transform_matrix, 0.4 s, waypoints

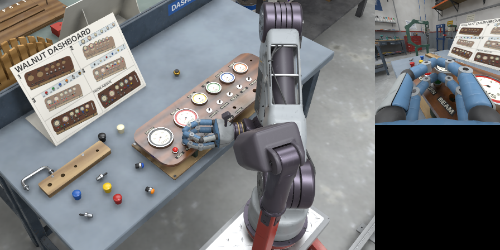R 644 -39 107, 64 77 1, 77 -64 2, 0, tips 19 -7 146, 18 5 147, -18 6 147, -18 -6 147. Base. Camera 0 626 1184, 46 -48 -74, -72 -69 0
matrix: -0.017 0.769 0.639 0.644 0.005 -0.639 0.769 -0.039 1.000 0.016 0.007 0.107; gripper: 0.000; thumb: 0.019 -0.007 0.146; index: 0.018 0.005 0.147; middle: -0.018 0.006 0.147; ring: -0.018 -0.006 0.147
base: 0.000 0.000 0.000

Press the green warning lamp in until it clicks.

matrix: -0.014 0.769 0.639 0.644 0.009 -0.639 0.769 -0.039 1.000 0.017 0.003 0.097; gripper: 0.001; thumb: 0.019 -0.004 0.145; index: 0.018 0.002 0.144; middle: -0.018 -0.001 0.144; ring: -0.018 0.001 0.144
